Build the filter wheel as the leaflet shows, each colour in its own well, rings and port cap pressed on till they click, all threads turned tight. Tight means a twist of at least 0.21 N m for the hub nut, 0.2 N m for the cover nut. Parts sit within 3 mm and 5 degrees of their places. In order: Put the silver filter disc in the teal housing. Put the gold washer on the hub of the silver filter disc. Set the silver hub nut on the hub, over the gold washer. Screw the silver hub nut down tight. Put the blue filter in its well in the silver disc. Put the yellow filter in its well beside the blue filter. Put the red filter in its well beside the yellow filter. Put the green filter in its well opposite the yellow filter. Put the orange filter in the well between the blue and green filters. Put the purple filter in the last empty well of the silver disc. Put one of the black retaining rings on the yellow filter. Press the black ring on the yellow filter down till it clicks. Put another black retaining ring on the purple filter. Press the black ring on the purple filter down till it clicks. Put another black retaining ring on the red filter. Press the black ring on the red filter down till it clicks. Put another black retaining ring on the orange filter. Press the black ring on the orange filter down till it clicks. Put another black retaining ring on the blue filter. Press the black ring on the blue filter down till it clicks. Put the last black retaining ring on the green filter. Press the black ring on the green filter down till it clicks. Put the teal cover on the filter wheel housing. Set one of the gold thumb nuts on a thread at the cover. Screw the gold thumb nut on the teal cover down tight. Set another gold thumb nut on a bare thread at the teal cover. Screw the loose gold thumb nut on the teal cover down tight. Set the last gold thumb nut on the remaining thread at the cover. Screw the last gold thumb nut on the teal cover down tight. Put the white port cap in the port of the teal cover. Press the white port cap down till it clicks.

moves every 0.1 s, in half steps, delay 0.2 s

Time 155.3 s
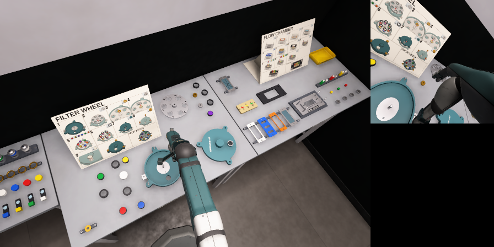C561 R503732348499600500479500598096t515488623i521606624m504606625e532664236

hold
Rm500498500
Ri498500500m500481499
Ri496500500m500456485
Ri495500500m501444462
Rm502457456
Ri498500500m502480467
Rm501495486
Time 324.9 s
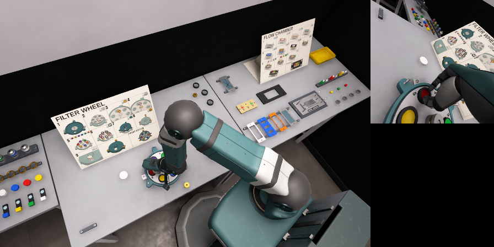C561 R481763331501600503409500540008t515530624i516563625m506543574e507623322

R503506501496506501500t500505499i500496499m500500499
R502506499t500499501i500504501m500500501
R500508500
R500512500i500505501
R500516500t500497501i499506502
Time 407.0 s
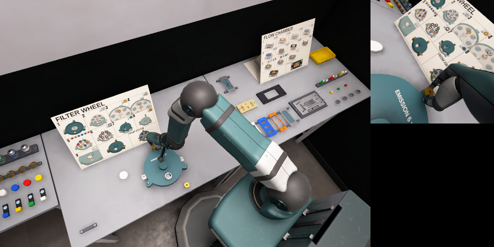C561 R482763361500600500423500563009t517530624i516564625m507544565e517623337

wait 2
Rt500508498i501492498m500500501
Rt500496500i500504500m500500502
Rt499495500i502504500m500500503
Rt494497500i507502500m500500503
Rt488501500i512498500m500500503
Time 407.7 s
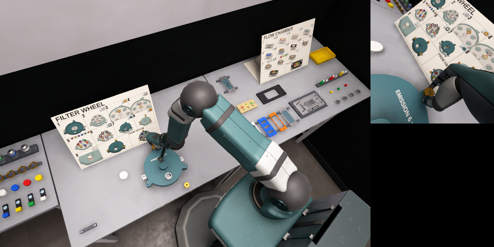C561 R482763361500600500423500563013t517528624i516567626m507544565e517623337

Rt485505500i513495500
Rt490507500i509493500m500500502
Rt499510500i502491499
Rt508514498i495486496
Rt512517497i492483495m500500501
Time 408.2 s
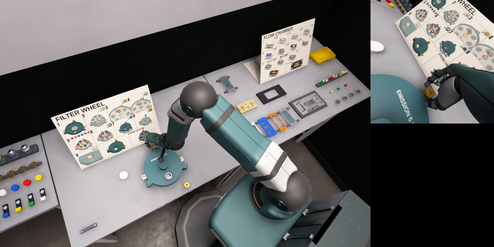C561 R482763361500600500422500563005t502533624i531561626m507544569e517623337

Rt513512498i493488496
Rt513511498
Rt513512497i493489495m500500501
Rt514513495
Rt514514495i493488494
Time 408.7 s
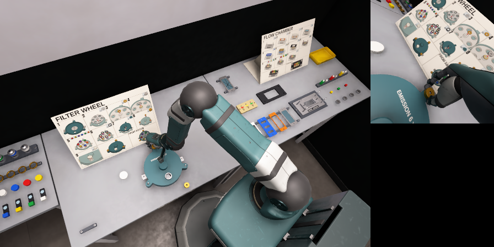C561 R482763360500600500422500563002t505534624i527558626m507544570e517623337

Rt515515494
Ri494487494
Rt515517494
Ri497486495
Rt511499500i495504500
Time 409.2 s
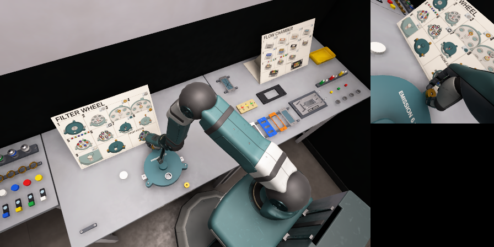C561 R481763359500600500422500562006t508531623i519560625m507544570e516623337

Rt512496500i496507500
Rt510496500i497506500
Rt499497500i503504500
Rt489500500i509500500
R500500500t484504500i514496500
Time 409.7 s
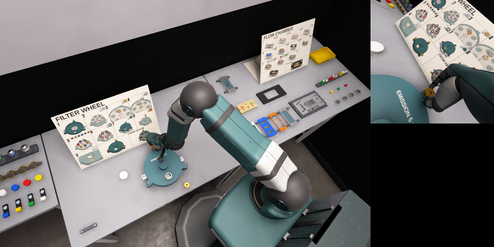C561 R482763361500600500422500563015t517526624i517568625m507544570e517623337

Rt485507500i513494500
Rt494509500i506492500
Rt504513499i497488498
Rt511516497i492483495
Rt515512498i493487496
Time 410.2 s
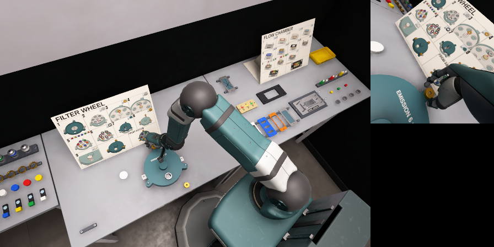C561 R482763361500600500422500563002t503534624i529558625m507544570e517623337

hold
Rt513512497
Rt512513496i494489495
R501500502t512514496
R501500504t513514495i494488494
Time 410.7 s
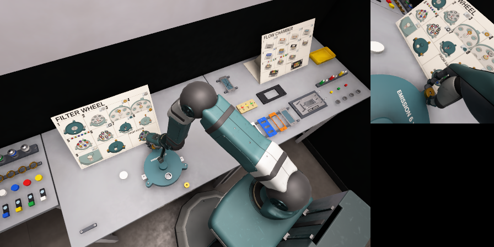C561 R482763360500600500422500563004t507533624i525558626m507544570e517623337

Rt513515495
Ri495488495
Rt513516495
Rt509516495
Rt508509497i498494497
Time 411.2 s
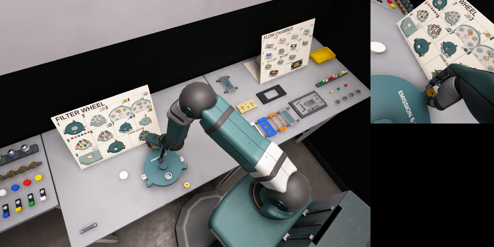C561 R481763360500600500422500563005t508532624i521559625m507544570e516623337

Rt506499500i498505500
Rt506494500i499509500
Rt506495500i498508501
Rt504497500i498504500
R501500502t503499500i497502500
R499500498t503499500i497501500
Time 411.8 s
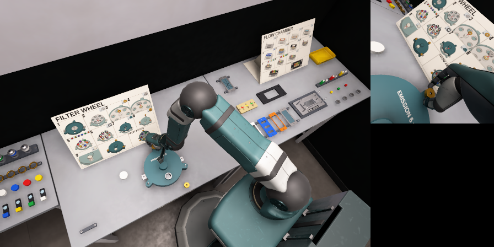C561 R482763361500600500422500563015t514526624i519568625m507544570e517623337

Rt499500500i501500500
Rt499500500i500499500m500500502
Rt499500501i499499500m499499504
Rt500496501i498504500
R501490497t500495500i498505500
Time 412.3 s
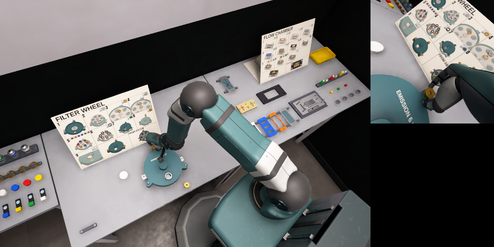C561 R482763361500600500423500563016t515525624i517568625m507544571e517623337

R505476496t500497500i499503500
R517470483500498500500t500497500i499503500
R535472462
R552478443500496500500
R562486431500496500500
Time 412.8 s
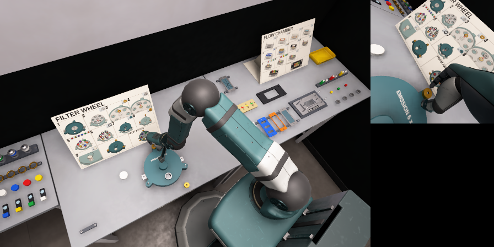C561 R486757356500600500422500562023t515521624i515573625m506543574e518617335

R569492426500496500500
R570494424500496500500
R571500421500494500500
R571506421499492498500
R569512422499492498500
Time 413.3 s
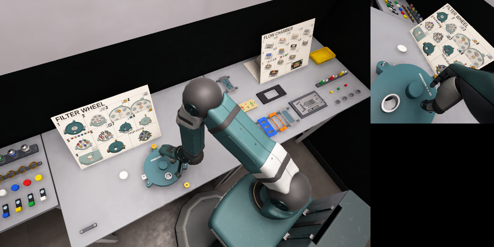C561 R502754338499600500420499559023t515520624i515574625m506543574e517615332

R566518425500492500500
R557528435500492500500
R545534448500492500500
R530534466
R515530482498498501500
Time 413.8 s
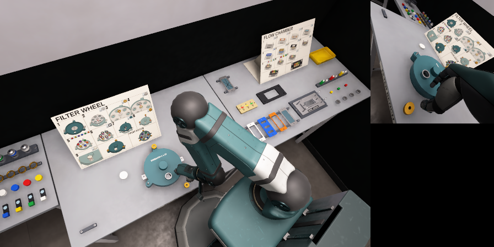C561 R521760318500600500415500552023t515520624i515574625m506543574e509632330

R505520492
R501510497
hold
R500500500
hold
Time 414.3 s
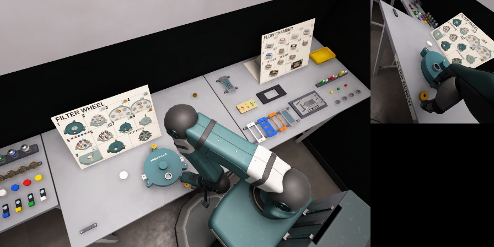C561 R523765315499600500414500551023t515520624i515574625m506543574e507639329

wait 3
R501500502
hold
hold
R499508503
R499516503
R499522503
R501524502500500500500t500506500i500495500
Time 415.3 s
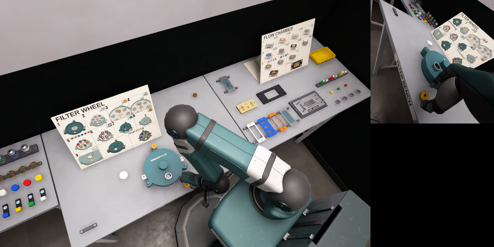C561 R523767316500600500414500552023t515520624i515574625m506543574e507641330

R500520500
R500514500t500506500i500495500
R500508500t500505500i500495500
Rt500505500i500495500
Rt500505500i500494500
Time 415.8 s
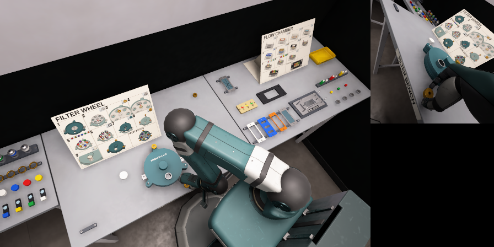C561 R523771316500600500414500552015t515526625i515569626m506543574e507646330

Rt500505500i500494500
Rt500500499i500494500
Rt501504498i501494498
R502500499t501510497i502490497m500500497
R499490498499498498500t501515496i502487495
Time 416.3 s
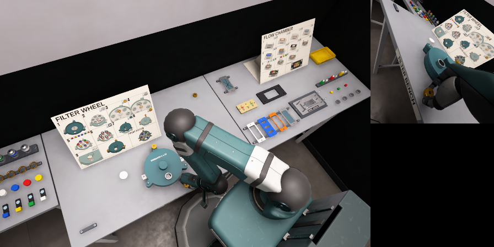C561 R523771316499600500414500552010t515528624i515565626m506543574e507646330

R492476496500496500500m500500497
R474468486500490500500i501488496m500500497
R455468476500482500500m500500497
R434470471500476500500t502514496m500500497
R417470471500476500500m500500497
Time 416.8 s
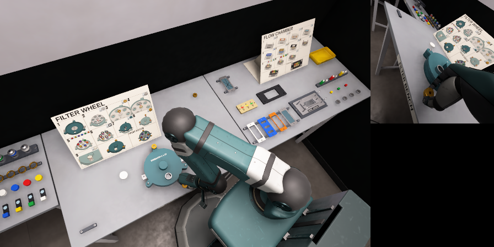C561 R517765313500600500411500545009t515530624i515563625m506543570e504637324

R410472480500482500500
R406474492500486500500m500500497
R404476505500492500500
R410480516m500500497
R425486523
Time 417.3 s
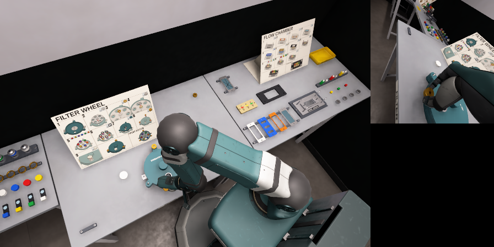C561 R490758310500600500405500530009t515530624i515564625m506543565e504619310

R441492524500502500500
R459498521m500501499
R474502516500502500500
R486502509
hold
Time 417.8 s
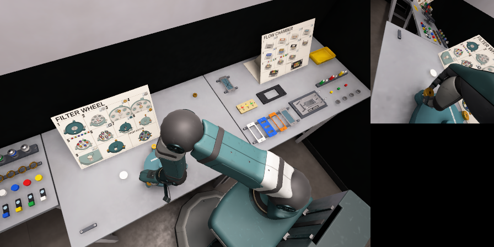C561 R478757315501600500405501531009t515530624i515564625m506544563e505616310

R501500502501500502500
hold
hold
R500508500
R502516499
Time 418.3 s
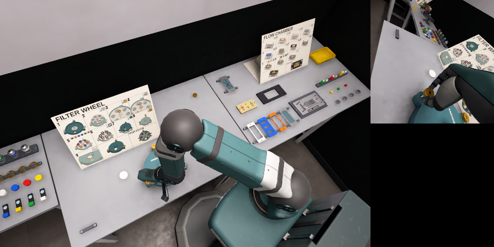C561 R478757316500600500405500531009t515530624i515564625m506544563e505616311

R500518500
R500518500t501510498i501491498m500501500
R500514500t500503499i500497499m500501500
R500508500t500499500i500501500m500499500
Rt500497500i500503500m500499500
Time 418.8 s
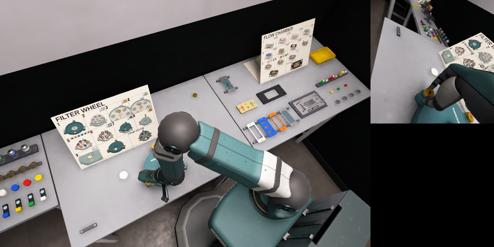C561 R478762316500600500405500531010t515529624i515565625m506545563e504621311

Rt500495500i500505500
Rt500492500i500508500m500501504
Ri500506500m500500506
Rm500500506
Rt500499500m500500506
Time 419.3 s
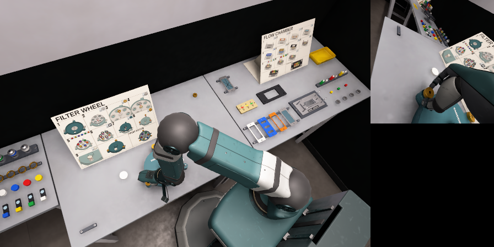C561 R478762316500600500405500531021t515522624i515572625m506544566e503621311

R503500501m500500505
R513502500500502500500m500499504
R522502501m500500502
R523500511500506500500m500500502
R524500519500508500500i500499500
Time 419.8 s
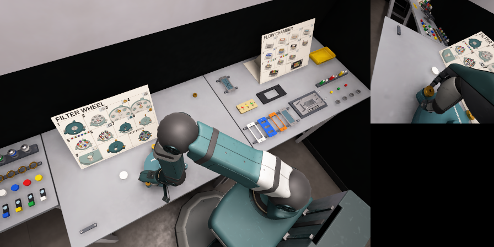C561 R480762316500600500405500532023t515521624i515574625m506543573e503621312

R534500507i500497500
R540500492
R527500475500496500500
R506500464500490500500
R488500462500488500500i501498500
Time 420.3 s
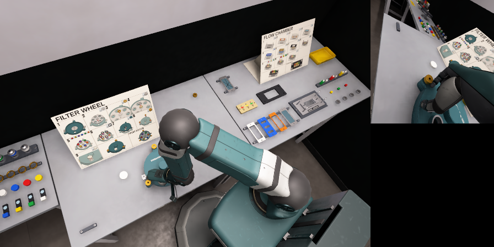C561 R488762315500600500406500533022t515521624i514572625m506543574e504622314

R474502465500488500500
R460502485i501504500
R455502506i500505500
R475500524499504498500i500505500
R496498536500510500500
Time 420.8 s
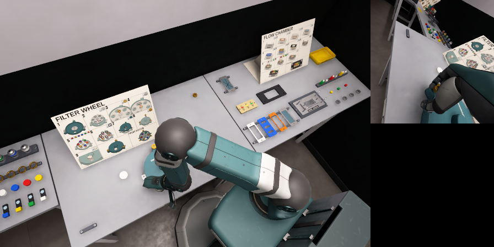C561 R482762310500600500404500527021t515521624i516570625m506544574e502622308

R510498539500512500500i499504501
R520500537500510500500i499499500
R534500517500506500500i499496500
R540500494i499496500
R528500477500496500500i500496500
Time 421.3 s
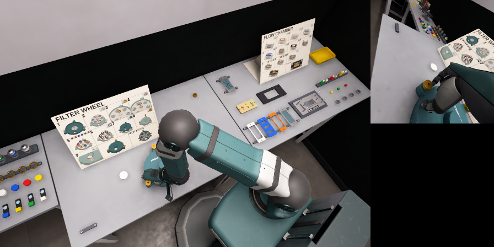C561 R486762317500600500406500535024t515521624i515576626m506544574e504622314

R509502465500492500500i500495500
R490502461500488500500
R474502463500488500500i501499500
R460502483500492500500i501503500
R455500506i501505500
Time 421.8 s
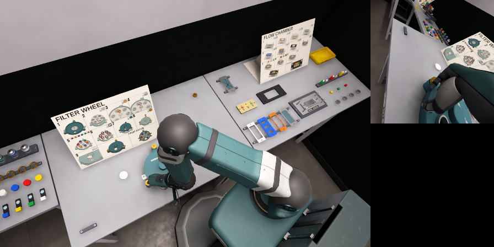C561 R485762309500600500404500528020t515521624i515568625m506544574e502622309

R475500524499504498500i500505500
R496500536500510500500i499506500
R510500539500512500500i498505500
R520500537500510500500i498499500
R535500519500508500500i499496500
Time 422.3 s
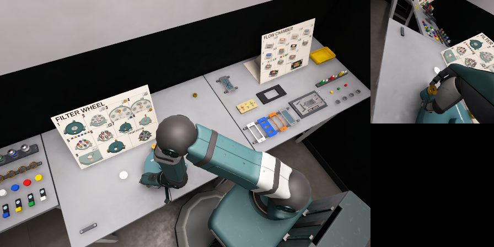C561 R481762315500600500405500532025t515521624i516578625m506544574e503622312

R541500496500502500500i499495500
R525500476500496500500i500496500
R507500466500490500500i500496500
R491500463500488500500
R474502465500488500500i501500500
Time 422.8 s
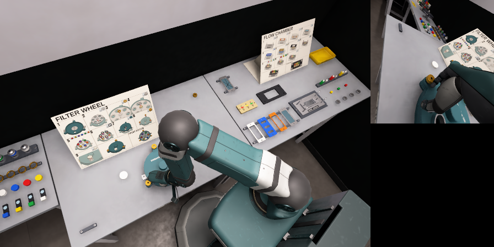C561 R488762314500600500405500533021t515521624i514571625m506544574e503623313

R460502483i501503500
R455502506i501505501
R475500524499504498500i500505501
R495500534500508500500i499506501
R510500539500512500500
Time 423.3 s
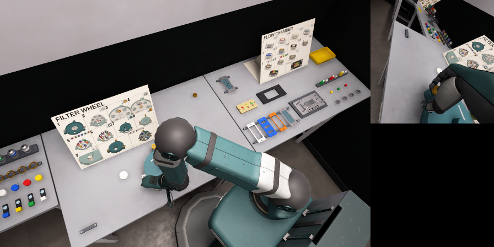C561 R480762312500600500404500529023t515521624i517574626m506544574e502622309

R521500539500512500500
R535500519i499496499
R541500496i499496499
R527500475500496500500
R507500466500492500500i500497500
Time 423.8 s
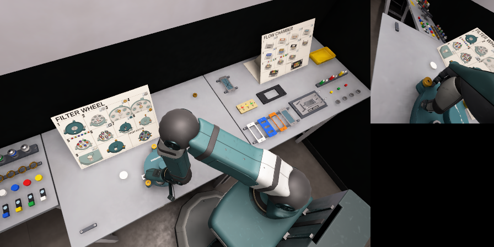C561 R488762316500600500406500535023t515521624i514575625m506544574e504622315

R489502464500488500500i501497500
R474502465499488498500
R462502482499492498500i501504501
R455502504500498500500i501505501
R473500525500504500500i500505501
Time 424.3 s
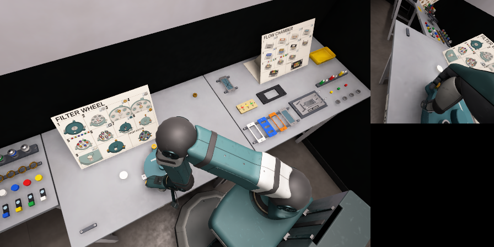C561 R483763310500600500404500527020t515521624i516569625m506544574e502622308

R496498536500508500500i499505501
R510500539500512500500
R520500537500512500500
R535500519500508500500i499496499
R541500496i500496499
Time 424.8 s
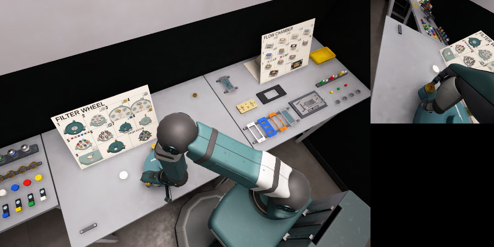C561 R483763318500600500406500535024t515521624i515576626m506544574e504622314

R527500475500496500500i500496499
R507502466500490500500
R489502464500488500500i501498500
R474502465500488500500
R462502482i501504501
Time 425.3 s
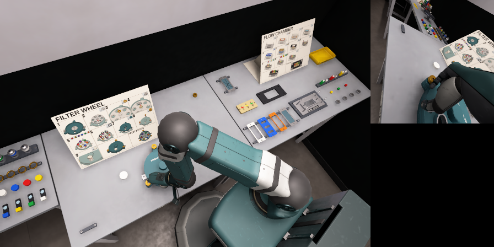C561 R488762312500600500405500531020t515521624i515569625m506544574e503623311

R455502506i500506501
R475500524499504498500
R495498534500508500500
R511500541500512500500i498503500
R521502539500512500500
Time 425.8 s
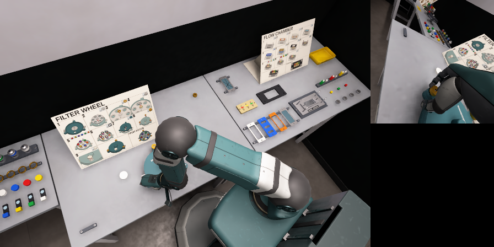C561 R480763313500600500405500530024t515521624i516576626m506544574e503622310

R535500519i499496499
R540500494t500499500i500496499
R527502475500496500500i500497500
R507502466500492500500i500497500
R491500463500488500500
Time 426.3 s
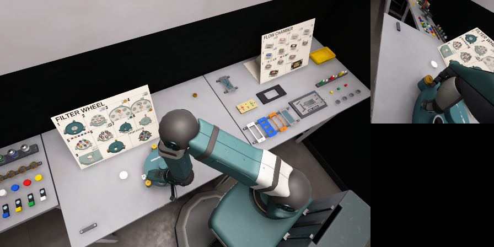C561 R488763315500600500406500534023t515521624i514574625m506544574e504623314

R476502464500488500500i501501500
R460502483499492498500i501504501
R455502506
R475500524500504500500i500504501
R495500534500508500500i499505501
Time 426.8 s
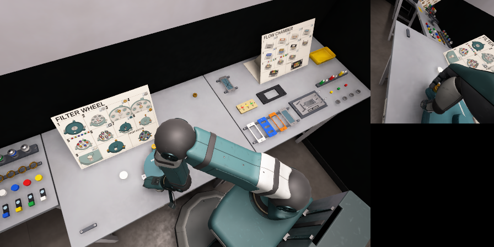C561 R482763310500600500404500527021t515521624i516569625m506544574e502622308

R503500537500510500500i498505501
R506500534500508500500
R493500515i499497499
R475500496500498500500i499497499
R478500493i500497499
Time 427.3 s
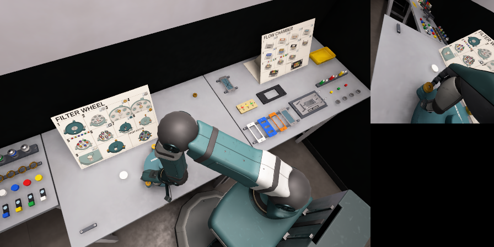C561 R480763317500600500406500533024t515521624i515576626m506544574e503622313

R490500497500498500500
hold
hold
hold
R513500500
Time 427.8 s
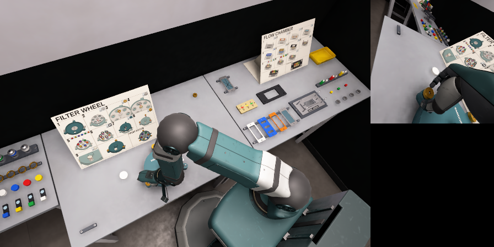C561 R478763316500600500405500531023t515520624i515573625m506544574e503622311

R526500501500502500500
R525500510500506500500
R523500517500506500500
R532500507500504500500
R540500492i500497500
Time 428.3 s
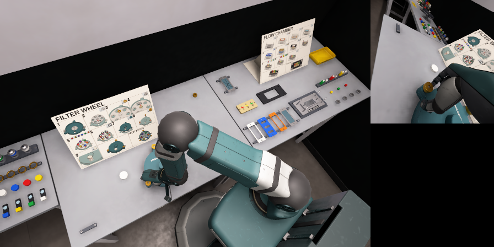C561 R482763318500600500406500534023t516521624i515575625m506544574e504622314

R529502475500496500500i500496500
R510502464500490500500
R491502458500488500500i502495500
R473502461500488500500
R457502482499492498500i501503500
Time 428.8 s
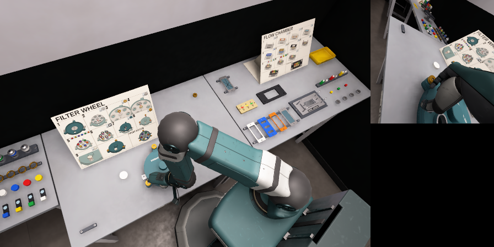C561 R487763311499600500404499529020t515521624i515568625m506544574e502623311

R451502505i500503500
R473500525500504500500i500503500
R500498536500510500500i499502500
R517498541500512500500
R527500539500512500500
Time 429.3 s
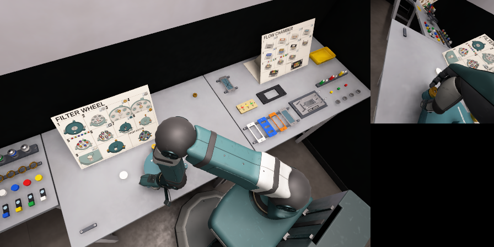C561 R480763315500600500405500531024t515521624i516576626m506544574e503622311

R541500519500508500500
R545500494i500497500
R528502473500496500500t500503500i500497500m500500499
R503500461500490500500t499500500i500499500m500500499
R485502459500486500500m499500500
